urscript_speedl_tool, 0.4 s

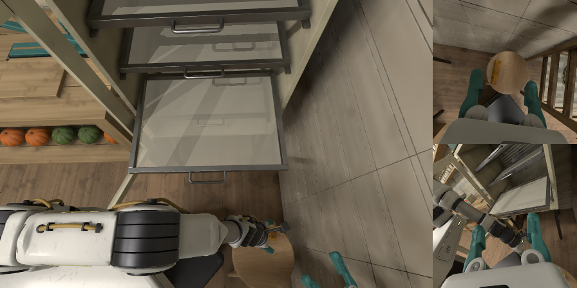R 195 505 -76, -49 14 86, 85 29 44, 72. L 145 778 -22, 53 84 -9, -9 -5 -99, 72. Camera 1583, -4 93 37, 100 4 0

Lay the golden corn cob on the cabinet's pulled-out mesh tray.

speedl(in_tool([0.000, 0.000, 0.001, 0.00, 0.00, 0.00]), a=5) # right
rq_move(0) # right
speedl(in_tool([-0.008, 0.027, 0.071, 0.12, -0.09, 0.02]), a=5) # left
rq_move(0) # left
